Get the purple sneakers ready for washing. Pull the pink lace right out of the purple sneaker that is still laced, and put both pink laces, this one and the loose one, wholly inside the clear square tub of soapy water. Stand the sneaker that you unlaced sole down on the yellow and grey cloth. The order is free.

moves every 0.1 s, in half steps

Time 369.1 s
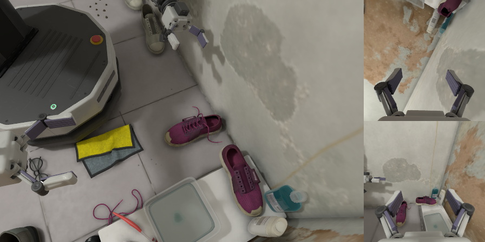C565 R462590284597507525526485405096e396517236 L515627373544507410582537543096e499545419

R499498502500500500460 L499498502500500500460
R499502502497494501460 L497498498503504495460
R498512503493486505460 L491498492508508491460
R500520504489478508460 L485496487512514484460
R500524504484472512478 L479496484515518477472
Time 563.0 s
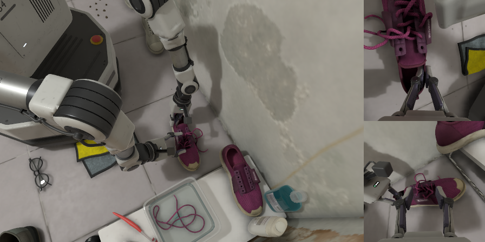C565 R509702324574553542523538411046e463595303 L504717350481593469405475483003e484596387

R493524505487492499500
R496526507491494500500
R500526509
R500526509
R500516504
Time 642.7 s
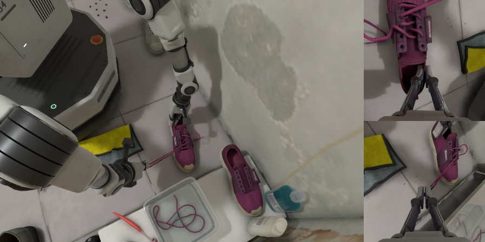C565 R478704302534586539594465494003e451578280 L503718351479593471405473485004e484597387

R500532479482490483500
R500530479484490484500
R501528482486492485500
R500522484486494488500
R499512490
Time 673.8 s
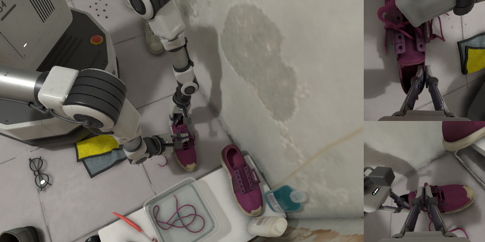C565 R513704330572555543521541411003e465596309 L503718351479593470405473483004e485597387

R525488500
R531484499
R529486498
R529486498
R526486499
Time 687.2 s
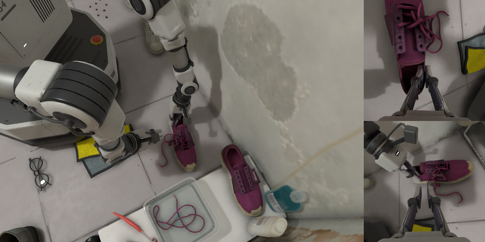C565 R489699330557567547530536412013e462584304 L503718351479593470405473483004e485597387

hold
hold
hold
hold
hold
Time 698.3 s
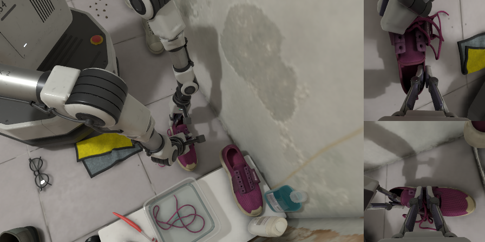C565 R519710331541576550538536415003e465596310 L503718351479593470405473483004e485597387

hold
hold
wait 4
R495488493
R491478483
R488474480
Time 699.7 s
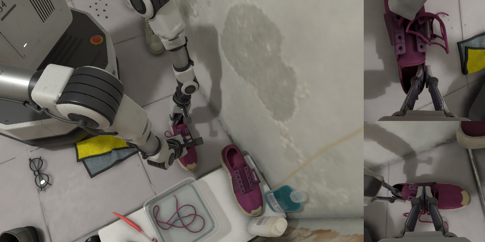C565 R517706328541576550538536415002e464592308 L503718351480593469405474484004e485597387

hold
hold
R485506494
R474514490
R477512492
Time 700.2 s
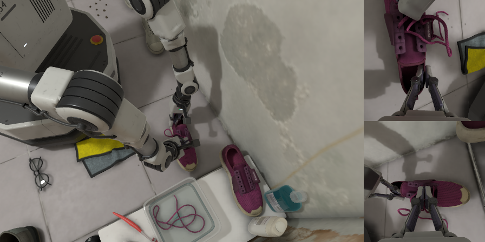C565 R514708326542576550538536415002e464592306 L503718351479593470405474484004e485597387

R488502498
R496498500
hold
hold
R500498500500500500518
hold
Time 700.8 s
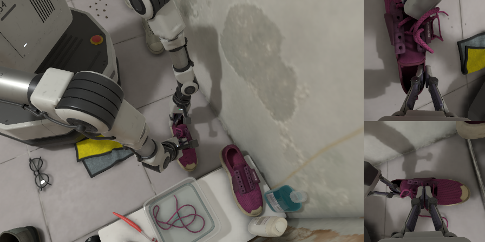C565 R513708326542576550538536415002e464593306 L503718351479593470405473484004e485597387

hold
hold
hold
hold
R508482498
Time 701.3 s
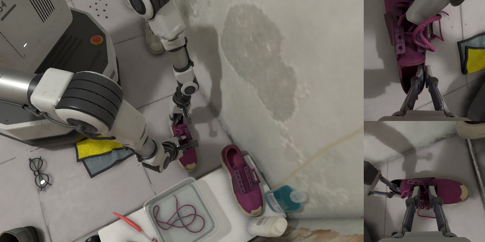C565 R513708326541576550538536415020e464593306 L503718351479593470405473483003e485597387

R520468497
R528468504
R526482510
R517492510
R507496504
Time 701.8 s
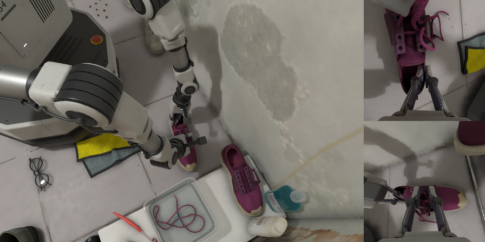C565 R519703327541576550538536415020e464590308 L503718351479593470405473483003e485597387

hold
hold
hold
hold
R500512504500500500496
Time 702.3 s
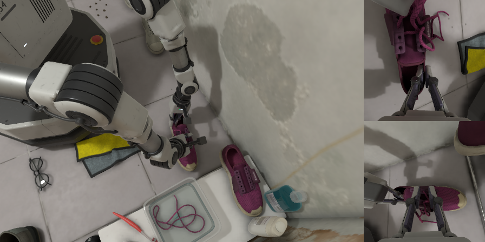C565 R519703327542576550538536415020e464590308 L503718351479593470405473483003e485597387

R497524510
R496528511
R497524510
R497520510
R497518510
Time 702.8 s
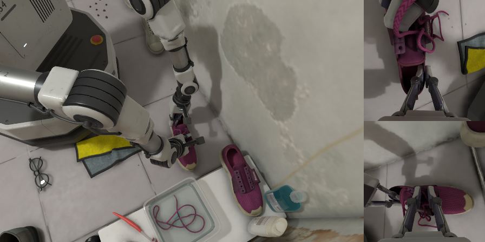C565 R518710330541576551538536415016e465596309 L503718351479593470405473483003e485597387

R499510506
hold
hold
hold
hold
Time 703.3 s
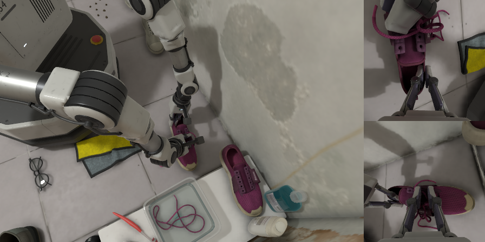C565 R518711330541576550538536415016e465597309 L503718351479593471405473483003e484597387

hold
hold
R499500502500500500492
R499500502500500500492
R499500502500500500492
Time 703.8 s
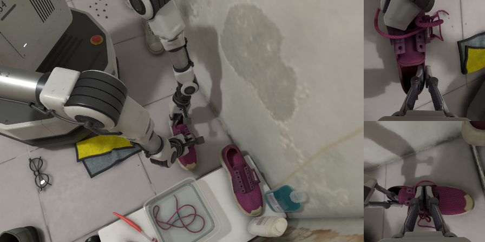C565 R518711330542576550538536415006e465597309 L503718351479593471405473483003e485597387

R499498502500500500495
hold
hold
hold
hold
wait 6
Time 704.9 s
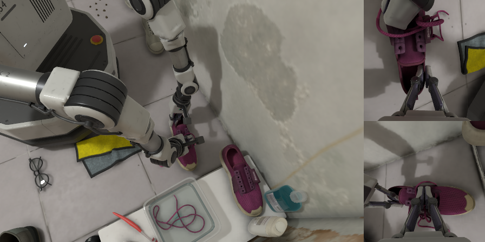C565 R518711330542576550538536415002e465597309 L503718351479593471405473483003e485597387

R492488493
R487478486
R487472481
R488476484
R492484491
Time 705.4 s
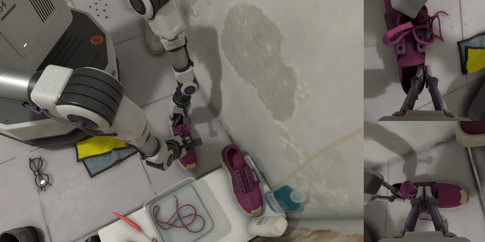C565 R516706327542576550538536415002e464592307 L503718351479593470405473483003e485597387

R495492497
hold
R500498500
hold
hold
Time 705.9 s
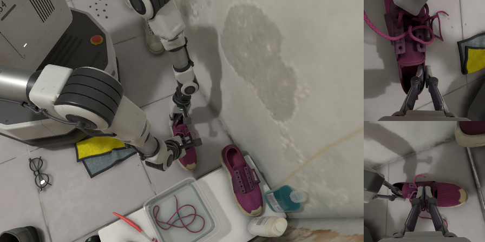C565 R515706327542576550538536415002e464591307 L503718351479593470405473483003e485597387

hold
hold
hold
hold
hold
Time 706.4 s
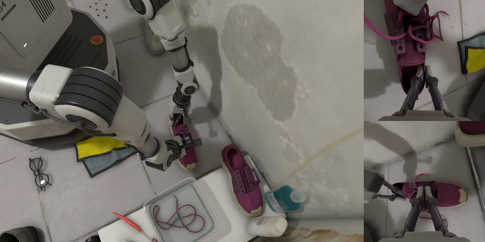C565 R515706327542576550538536415002e464591307 L503718351479593470405473483003e485597387

hold
hold
hold
hold
hold
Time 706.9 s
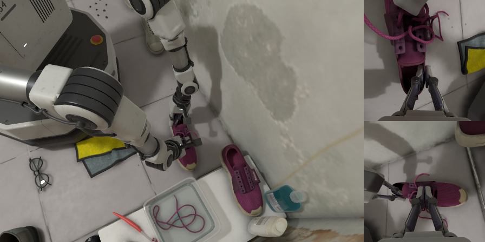C565 R515706327542576550538536415002e464591307 L503718351479593470405473483003e485597387

hold
R498496499
R489494496
R478490490
R475488488
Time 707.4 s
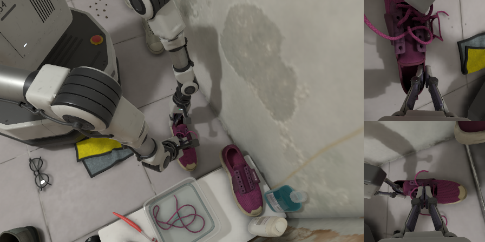C565 R513704325542576550538535415002e464589306 L503718351479593470405473483003e485597387

R478490490
R485494494
hold
hold
hold
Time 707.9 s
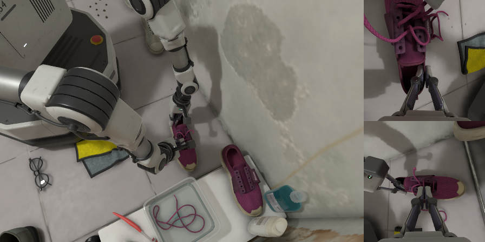C565 R510704324542576550538536415002e463587304 L503718351479593470405473483003e485597387

hold
hold
hold
hold
hold
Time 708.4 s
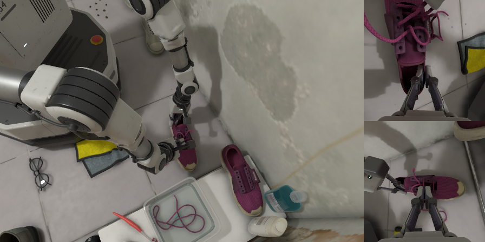C565 R510704324542576550538536415002e463587304 L503718351479593470405473483003e485597387

R492496498
R484496496
R486496497
hold
hold
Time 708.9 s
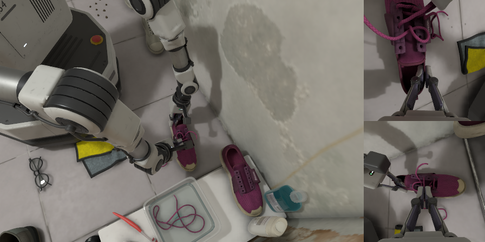C565 R508703324542576550538536415002e463587303 L503718351479593470405473484003e485597387

hold
hold
hold
hold
hold
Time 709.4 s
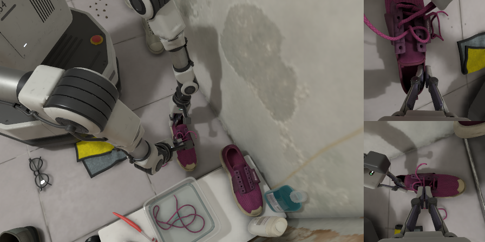C565 R508703324542576550538536415002e463587303 L503718351479593470405473484003e485597387

hold
hold
hold
hold
hold
R498498499500500500518
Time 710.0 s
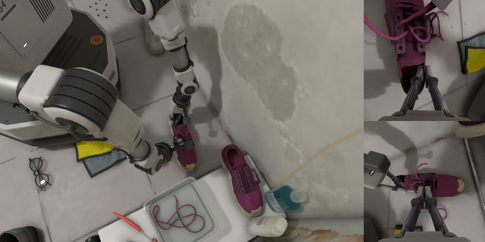C565 R508703324542576550538536415002e463587303 L503718351479593470405473484003e485597387

hold
hold
hold
hold
hold
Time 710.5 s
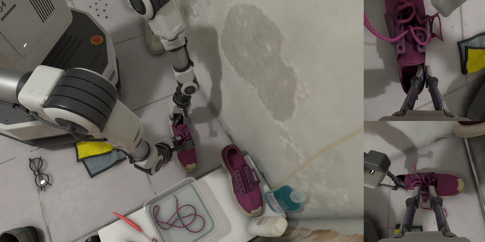C565 R508703323542576550538536415020e463587303 L503718351479593470405473483003e485597387

hold
hold
hold
R520486505
R541476509
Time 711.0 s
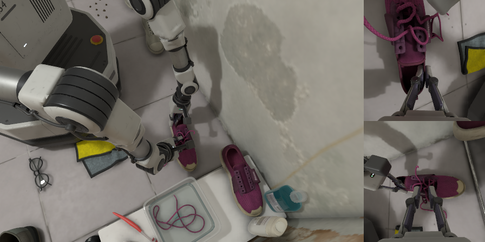C565 R511702324542576550538536415020e463586303 L503718351479593470405473483003e485597387

R549480514
R543492517
R527498513
hold
hold
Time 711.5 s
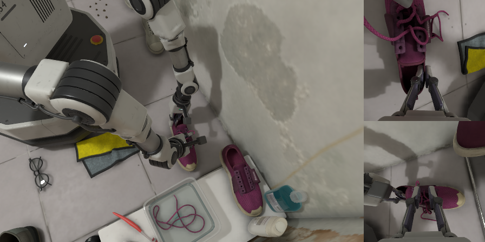C565 R518700327541576550538536415020e464587307 L503718351479593470405473483003e485597387

hold
R501514510500500500494
R504530518
R504534518
R501528514
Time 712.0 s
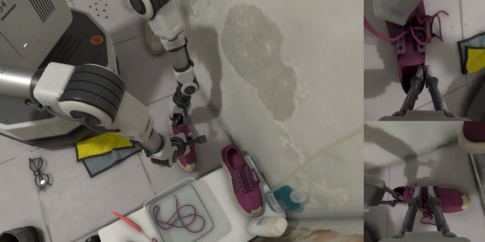C565 R519706330541576551538536415014e464592309 L503718351479593470405473483003e485597387

R499524513
R499522511
R497514505
hold
hold
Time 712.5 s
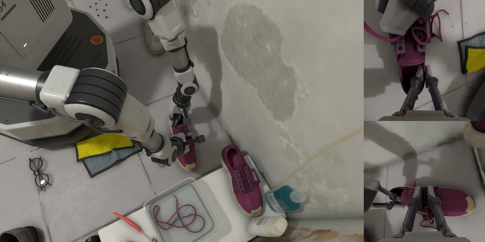C565 R519710331541576551538536415014e465596310 L503718351479593471405473483003e484597387

hold
hold
hold
hold
R499502502500500500493
R499502502500500500493
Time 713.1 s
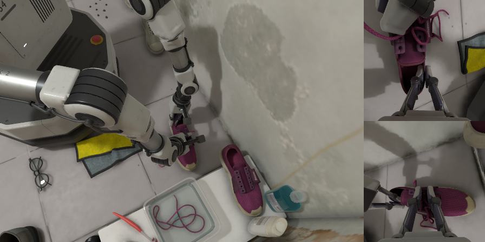C565 R519710331541576551538536415014e465596310 L503718351479593471405473483003e484597387

R497500501498500499495
hold
hold
hold
hold
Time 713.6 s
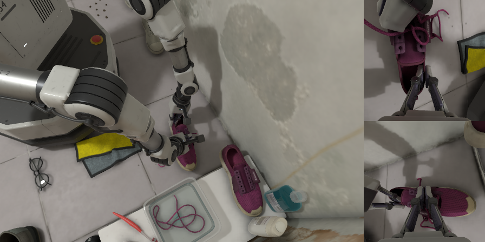C565 R519710331542576550538536415003e465596310 L503718351478593471405473483003e484597387

hold
hold
hold
hold
hold
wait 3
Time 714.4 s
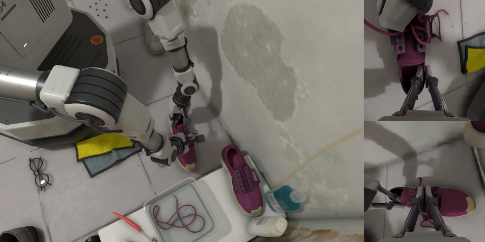C565 R519710331542576550538536415003e465596310 L503718351479593471405473483003e484597387

hold
hold
hold
hold
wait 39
R494488494
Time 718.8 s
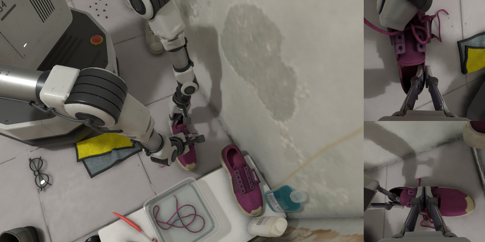C565 R519710331542576550538535415003e465596310 L503718351479593471405473483003e485597387

R489474487
R489466482
R488468484
R492480489
hold
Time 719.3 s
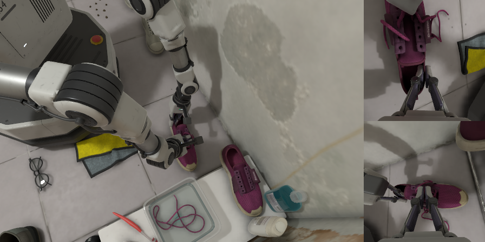C565 R516704327542576550538535415003e464589308 L503718351479593470405473483003e485597387

hold
hold
hold
hold
hold
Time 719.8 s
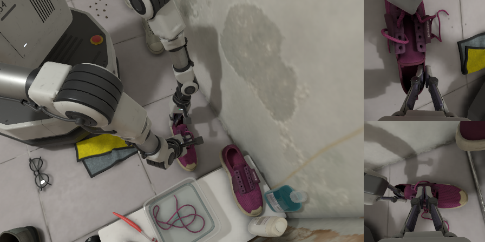C565 R516704327542576550538536415003e464590308 L503718351479593470405473483003e485597387

hold
hold
hold
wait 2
R485484489
R472470480
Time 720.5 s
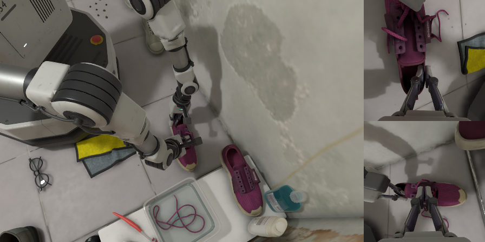C565 R515702326542576550538535415003e464588307 L503718351479593470405473483003e485597387

R466462474
R465464476
R467468477
R472472480
R484482488
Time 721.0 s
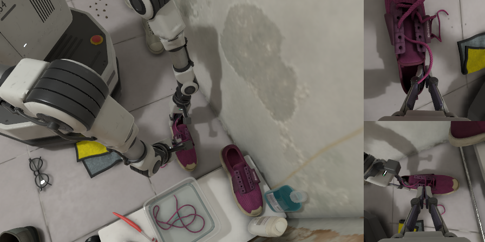C565 R507694320542576550538535415003e460578301 L503718351479593470405473483003e485597387

R493492496
hold
hold
hold
hold
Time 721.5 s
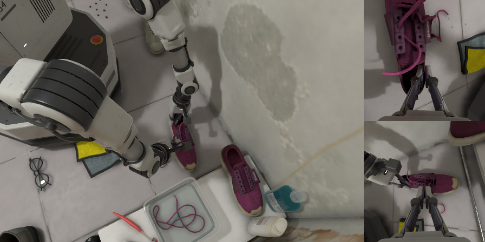C565 R507694320542576550538536415003e460577300 L503718351479593470405473483003e485597387

hold
hold
hold
hold
R489494499
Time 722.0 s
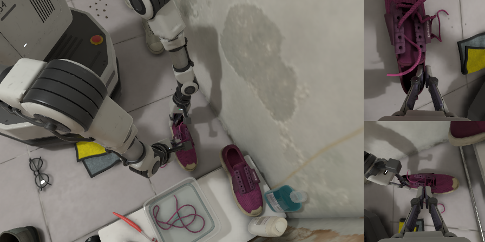C565 R507694320542576550538536415003e460577300 L503718351479593470405473483003e485597387

R481492496
R486492497
hold
hold
hold
hold
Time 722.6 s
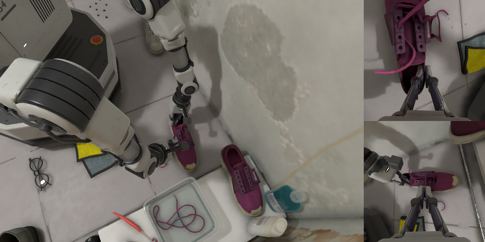C565 R504693319542576550538535415003e459576299 L503718351479593470405473483003e485597387

R498498499500500500517
hold
hold
hold
hold
